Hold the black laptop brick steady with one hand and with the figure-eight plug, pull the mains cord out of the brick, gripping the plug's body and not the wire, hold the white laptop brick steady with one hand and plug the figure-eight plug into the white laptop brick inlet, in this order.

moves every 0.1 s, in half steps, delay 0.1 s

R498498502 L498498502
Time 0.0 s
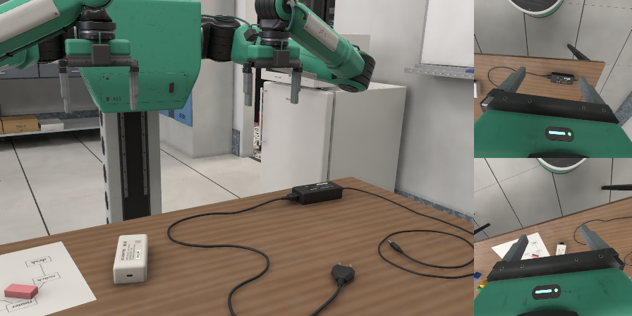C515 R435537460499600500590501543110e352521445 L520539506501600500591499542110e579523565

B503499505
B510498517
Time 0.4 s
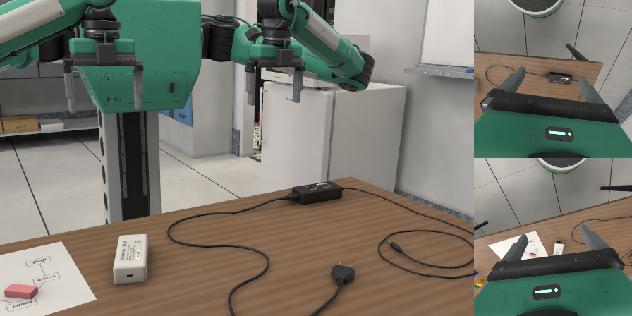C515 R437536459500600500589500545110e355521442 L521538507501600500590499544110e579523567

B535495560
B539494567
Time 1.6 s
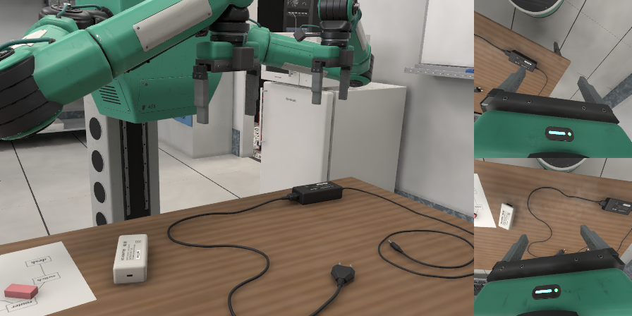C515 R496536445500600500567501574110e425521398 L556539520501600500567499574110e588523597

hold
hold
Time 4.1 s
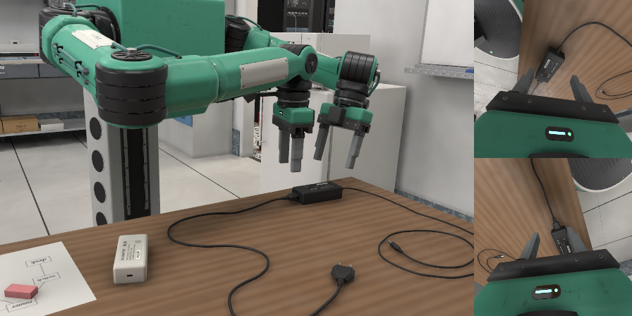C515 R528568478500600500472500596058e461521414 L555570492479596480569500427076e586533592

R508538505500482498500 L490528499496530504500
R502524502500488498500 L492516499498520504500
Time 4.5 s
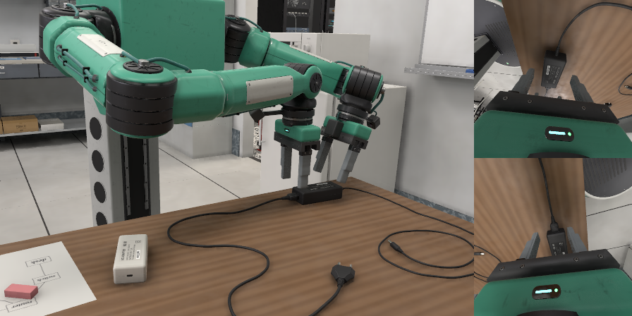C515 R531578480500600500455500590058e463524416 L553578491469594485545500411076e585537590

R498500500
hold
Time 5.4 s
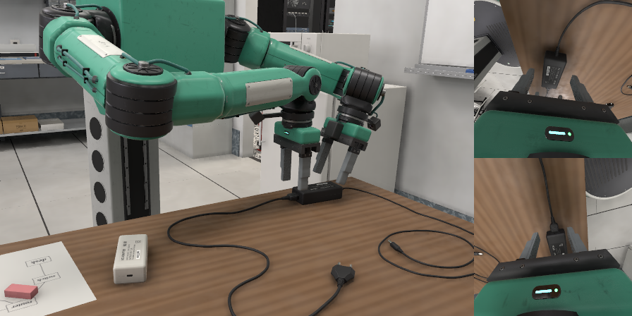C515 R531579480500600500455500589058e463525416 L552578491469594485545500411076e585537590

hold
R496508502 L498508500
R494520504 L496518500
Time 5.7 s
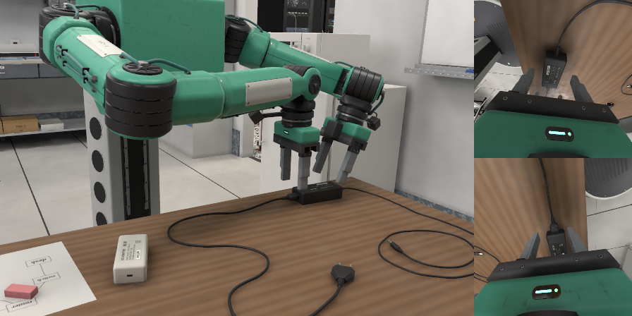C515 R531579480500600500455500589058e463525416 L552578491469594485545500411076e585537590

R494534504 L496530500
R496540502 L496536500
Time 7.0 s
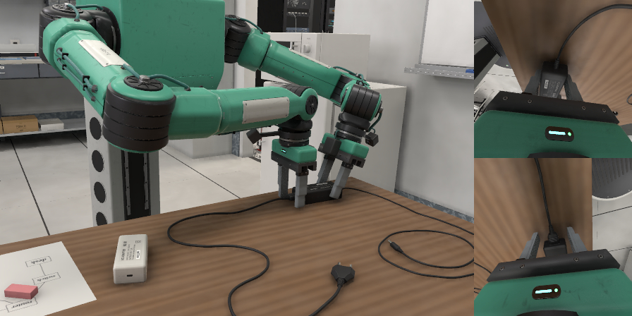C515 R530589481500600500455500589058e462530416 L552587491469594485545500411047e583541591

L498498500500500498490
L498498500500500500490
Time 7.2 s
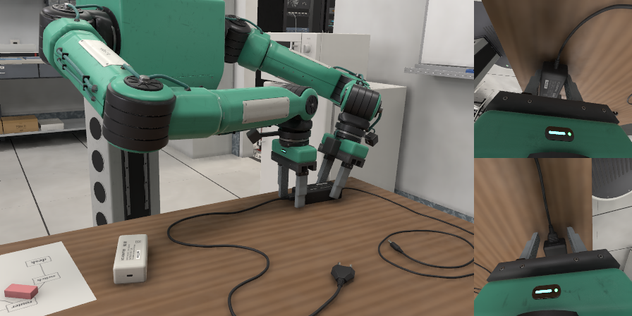C515 R530589481500600500455500589058e462530416 L552587491469594485545500411047e583541591

hold
hold
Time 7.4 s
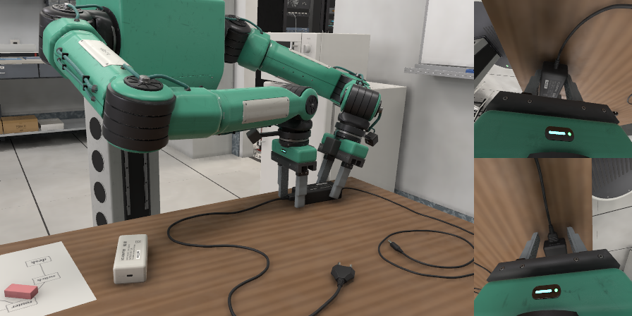C515 R530589481500600500455500589058e462530416 L552587491469594485545500411047e583541591

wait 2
R498498500500498500460
R498498500500498500460
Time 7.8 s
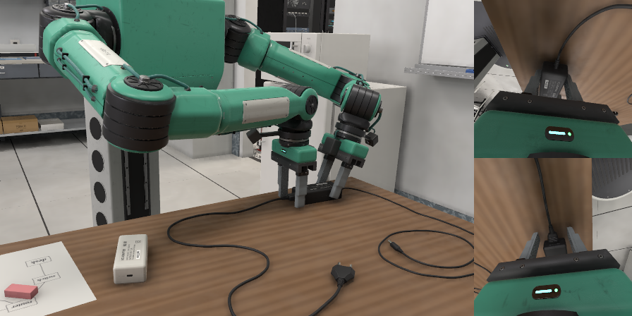C515 R530589481500600500455500589058e462530416 L552587491469594485545500411047e583541591

R498498500500500500460
R498498500500500500465
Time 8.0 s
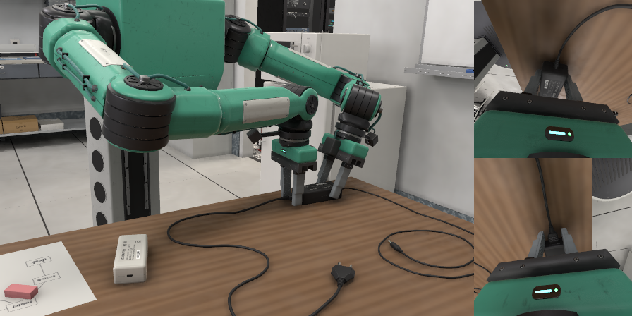C515 R530589481500600500455500589035e462530416 L552587491469594485545500411047e583541591

hold
hold
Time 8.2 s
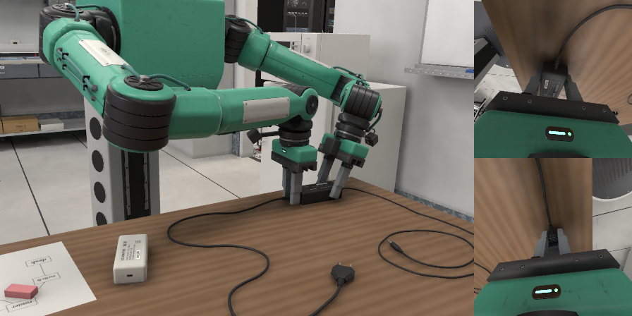C515 R530589481500600500455500589019e462530416 L552587491469594485545500411047e583541591

R496498500
R494498500
R490498497
R488498495500500502500
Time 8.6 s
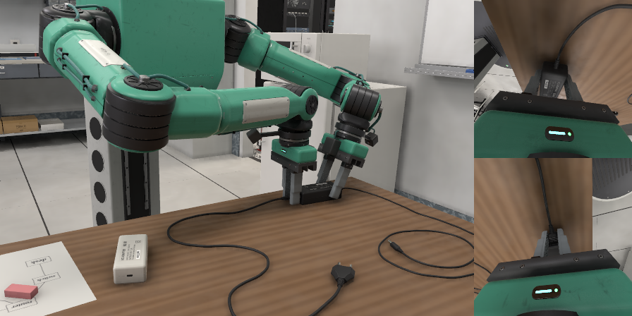C515 R530589481500600500455500589019e462530416 L552587491469594485545500411047e583541591

R484498493
R483500491
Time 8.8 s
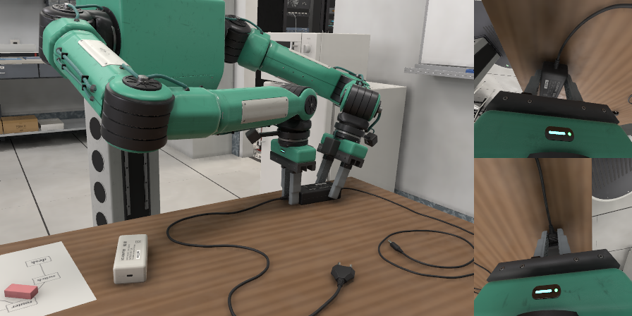C515 R529589480500600500455500589019e461530416 L551587491469594485545500410047e583541590

R481500491
R479500488
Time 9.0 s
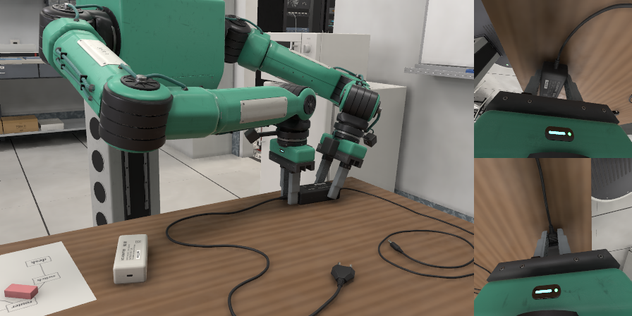C515 R529589480500600500455500589019e460530415 L551587490468594485544500410047e583541590

R477500488
R477502488
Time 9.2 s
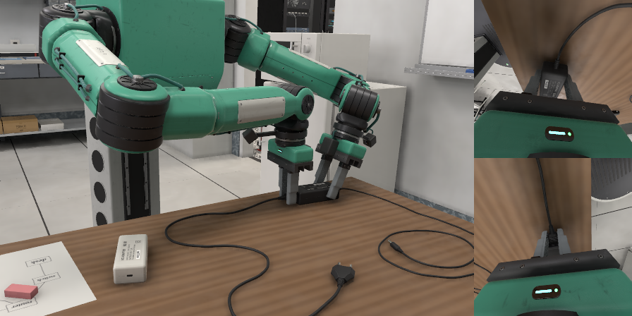C515 R528588480501600501455500589019e459530415 L550587490468593484544500410047e583541590

R477502488
R479500488 L506498504
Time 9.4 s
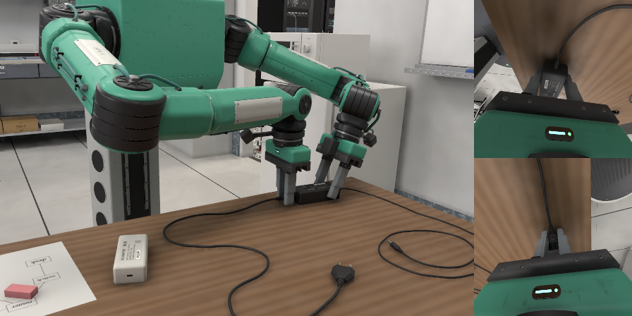C515 R527589479501600500455500589019e458529414 L551587490468593484544500410047e583541590

R484498495500500498500
R492498497
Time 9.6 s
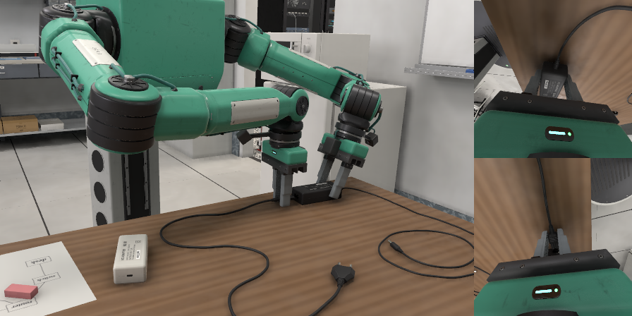C515 R524589477499600500455500589019e457529413 L552587491469594485545500411047e583541591

hold
hold
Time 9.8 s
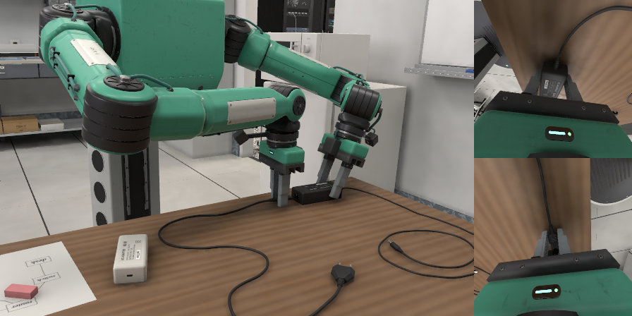C515 R523589477500600500455500589019e456529412 L552587491469594485545500411047e583541591

hold
L498498500500500498529
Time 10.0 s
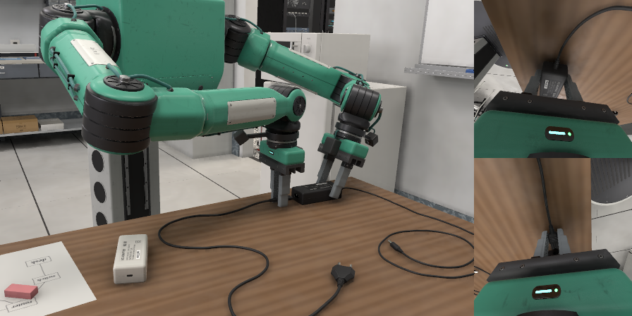C515 R523589477500600500455500589019e456529412 L552587491469594485545500411047e583541591

hold
hold
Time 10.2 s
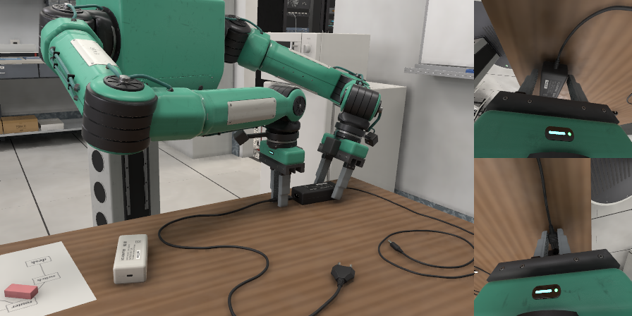C515 R523589477500600500455500589019e456529412 L552587491469594484545500411061e583541591

hold
R498492502500504500500 L498492502500502500500
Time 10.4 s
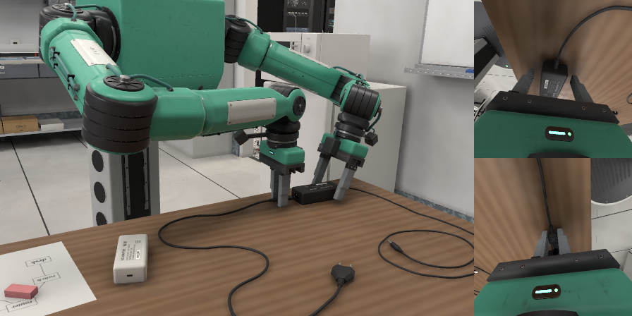C515 R523589477500600500455500589019e456529412 L552587491469594485545500411076e583541591

R498482502500510500500 L498480502500506500500
R498468502500518500500 L498464502500510500500
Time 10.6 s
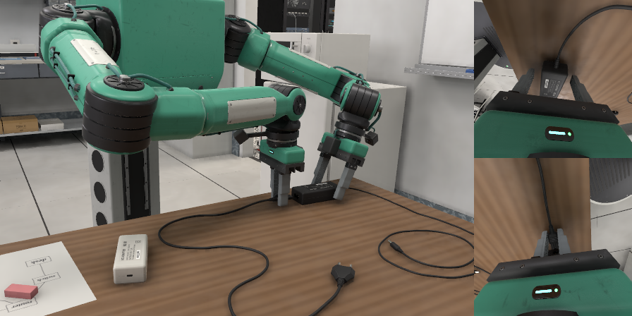C515 R523588477500600500457500590019e456529412 L552586491469594485544500410076e583541591

R500456502500528500500 L500452502500514500500
R500450504500536500500 L504444502500518500500e511470485
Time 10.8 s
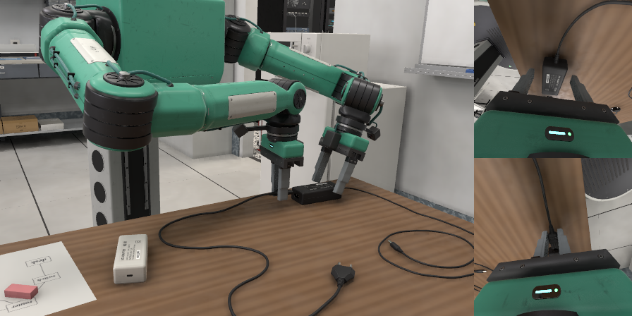C515 R523584477500600500464500593019e456528412 L552582491468594486540500408076e584539590

R500448506500538500500 L508440503500520500500
R500448506500538500500 L514440503500520500500
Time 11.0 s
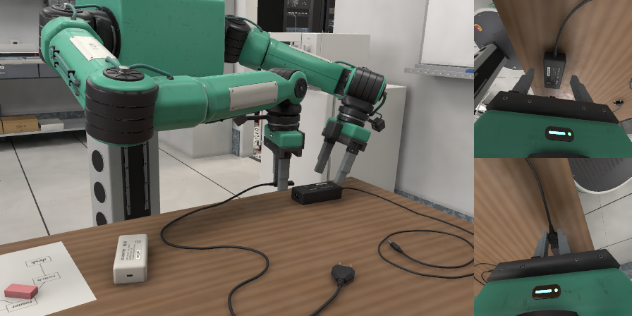C515 R523579478500600500477500597019e457526412 L553576492468594488533500406076e585536589

R502446506500540500500 L516444505500518500500
R501448508500540500500 L520446505500518500500
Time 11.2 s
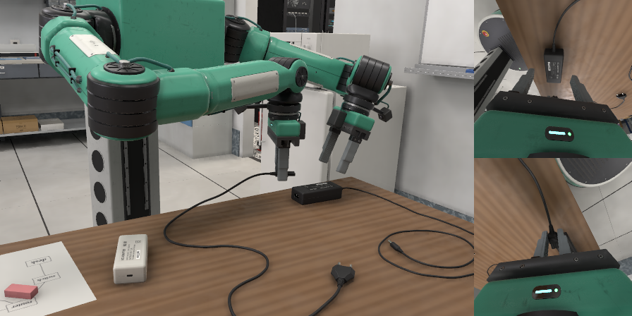C515 R524573478500600500491500600019e458524412 L554570492467594491526500404076e586533588

R501446510502540500500 L522446506500520500500
R499448508500538500500 L524446506500520500500
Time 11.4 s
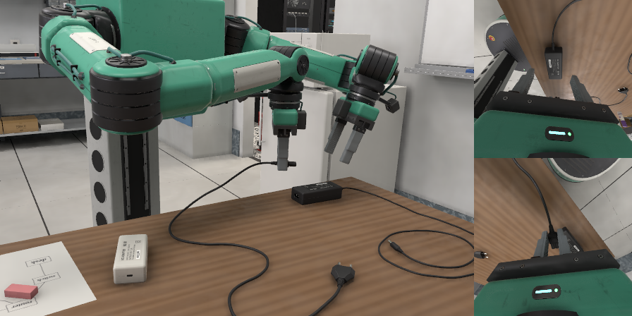C515 R524568479500600500507500600019e459522412 L557565493466594493520500402076e587531587

R499448508500538500500 L524448506500520498500
R501448510500540500500 L528450506500520498500
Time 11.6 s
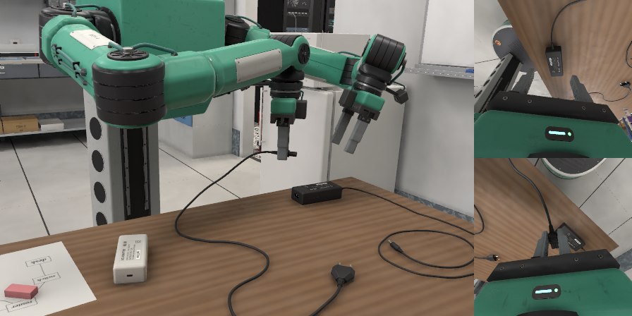C515 R524564480500600500517500598019e460520413 L559560493466594495514500401076e587528586

R503448514502538500500e516460505 L536456505500518500500
R505456520500536500500e518450505 L542466505500518500500
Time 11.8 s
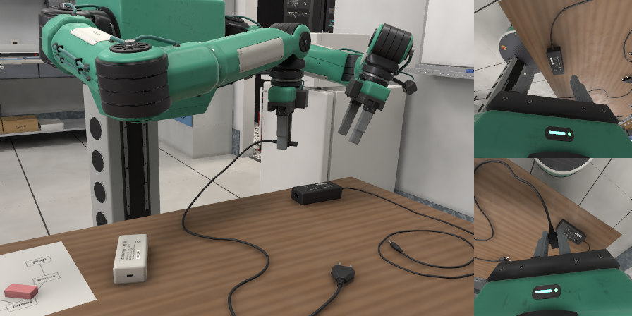C515 R525557481500600500535500594019e461517413 L563554494466594498505500400076e588525585

R508468527500532500500e527464516 L546482505502516500500
R508482529500524500500 L540494505502512500500e503486492
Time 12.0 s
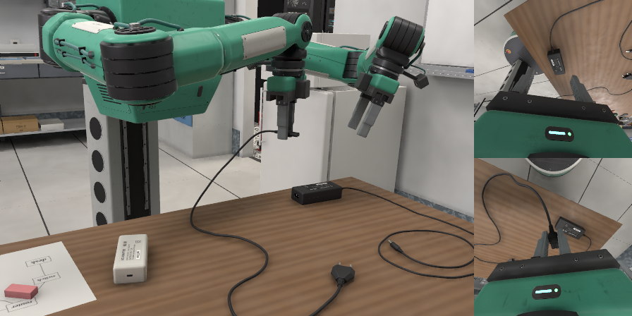C515 R525553484501600499547500588019e463511414 L568551494465594500498500400076e588523584

R506492525502516500500 L530500502500508498500e502484496
R503496514502510500500 L516498501e502484498
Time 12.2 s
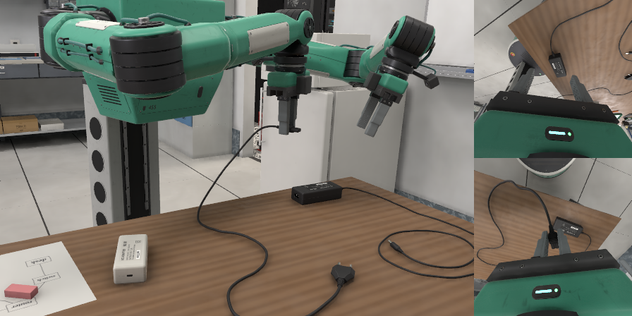C515 R526552486500600500553500585019e466510416 L571551495465594502495500400076e589522583

L504498500500502500500e500494496
Le500498496
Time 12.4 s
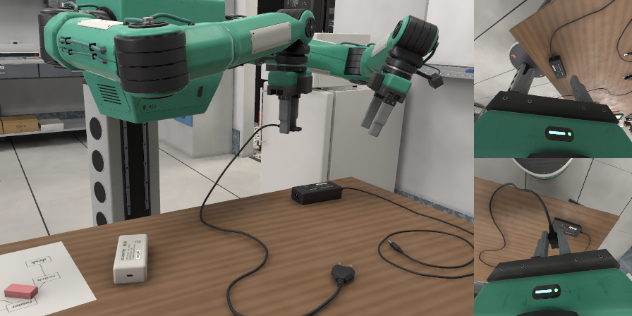C515 R527551488500600500556500583019e468509417 L574551495466594502493500400076e589520584

hold
hold
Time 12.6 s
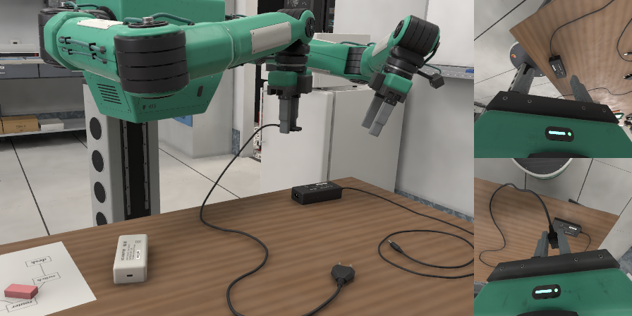C515 R527551488500600500557500582019e468509417 L574551495465594503493500400076e589520584

hold
B500500496
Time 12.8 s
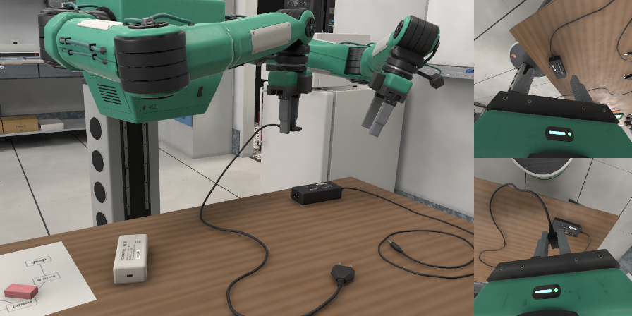C515 R527551488500600500556500583019e468510417 L574551495465594503493500400076e589520584

B500500486
B500500475
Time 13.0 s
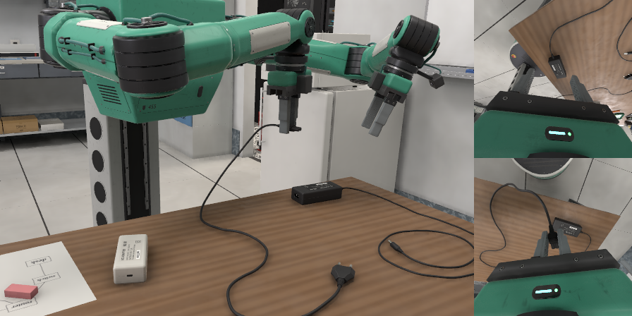C515 R526551487500600500557500582019e467510417 L573551494465594503492500400076e589520583

B500500464
B500500454
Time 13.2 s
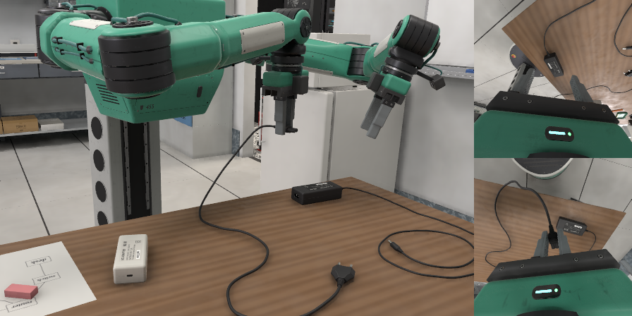C515 R524551484500600500560500580019e462509415 L572551490465594504489500401076e590520578

B500500444
B500500436
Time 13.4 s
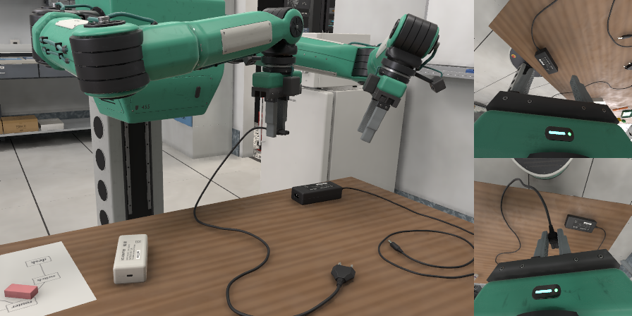C515 R520551478500600500565500576019e453510414 L567551481466594506482500402076e591520567

B500500430
B500500424
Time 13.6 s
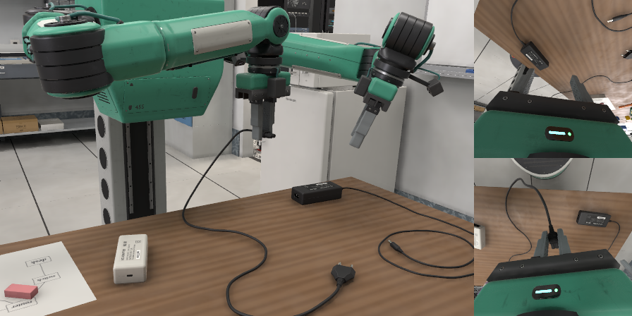C515 R510551469500600500573500568019e440510413 L557551465467594510471500404076e592520553

B500500421
B500500420
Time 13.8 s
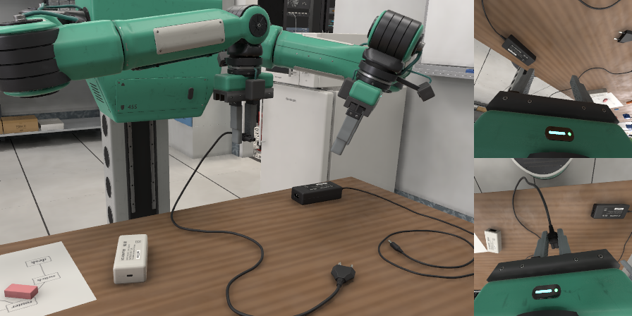C515 R500551461500600500581500559019e424510413 L546551452468594514460500408076e591520535

B500500421
L498498502 B500499423
